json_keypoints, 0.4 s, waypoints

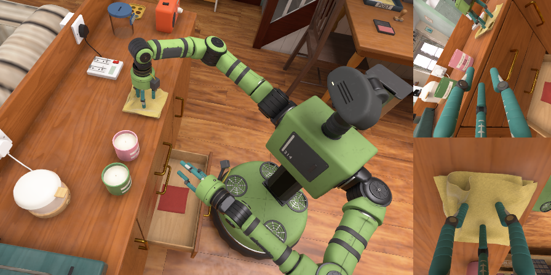R 425 -545 601, 1 0 -100, -99 13 -1, 56. L 472 -200 627, 13 -97 -21, -91 -4 -41, 34. Camera 713 75 1383, -41 -37 -83, -79 59 13
{"right": {"points": [424.1, -545.8, 720.7, 462.9, -550.2, 601.1, 387.9, -540.6, 600.3]}, "left": {"points": [455.4, -84.0, 652.3, 446.8, -201.1, 615.6, 496.2, -199.1, 638.0]}}

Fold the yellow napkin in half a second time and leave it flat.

{"right": {"points": [411.3, -563.2, 719.8, 449.5, -567.2, 599.9, 374.1, -560.1, 599.6]}, "left": {"points": [455.6, -84.3, 652.1, 447.0, -201.4, 615.3, 496.5, -199.5, 637.7]}}
